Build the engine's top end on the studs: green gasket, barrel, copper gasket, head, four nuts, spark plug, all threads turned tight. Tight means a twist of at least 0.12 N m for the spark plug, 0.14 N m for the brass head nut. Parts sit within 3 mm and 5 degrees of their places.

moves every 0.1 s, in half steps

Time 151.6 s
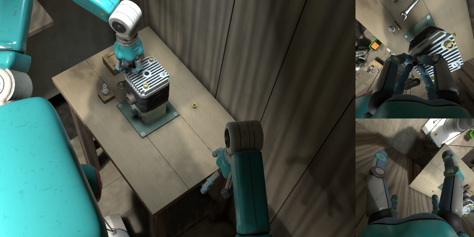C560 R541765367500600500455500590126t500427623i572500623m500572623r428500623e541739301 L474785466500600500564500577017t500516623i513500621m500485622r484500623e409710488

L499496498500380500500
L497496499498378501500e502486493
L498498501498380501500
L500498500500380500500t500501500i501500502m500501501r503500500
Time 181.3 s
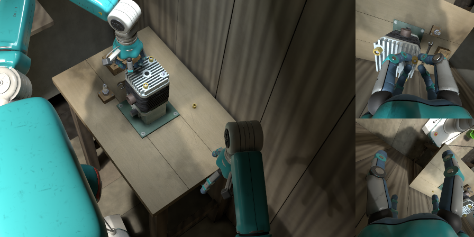C560 R541765367500600500455500590126t500427623i572500623m500572623r428500623e541739301 L474783466501600500403501477023t500518623i517500623m500482623r481500623e408718492

L499496498499398498500
L497496499499396498500r501500500
L498498501500396500500
L498498501498398501500t500496500i496500500m500504500r504500500e503490495
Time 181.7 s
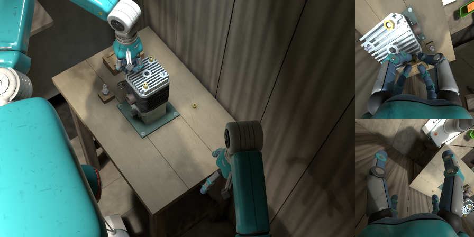C560 R541765367500600500455500590126t500427623i572500623m500572623r428500623e541739301 L474783466501600501446501416023t500518623i518500623m500482623r482500623e408716492

L499496498500398500500t500495500m500505500r505500500
L497496499499404498500t500495500i495500500m500505500r505500500
L497498499499440498500t500495500i495500500m500505500r505500500
L498498501500478500500t500497499i495500498m500505498r505500498
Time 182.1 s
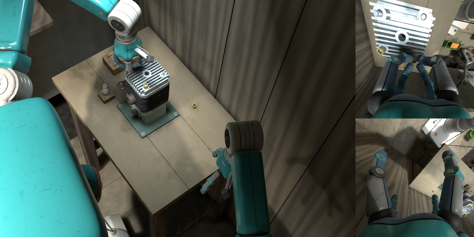C560 R541765367500600500455500590126t500427623i572500623m500572623r428500623e541739301 L474783466501600501507501400013t500513623i513500623m500486623r486500623e408715491

Lt500498500i497500500m500503500r503500500
Lt500496498i494500497m500506497r507500497
Lt500506501i506500501m500494501r494500501
Lt500510501i511500501m500489501r489500501
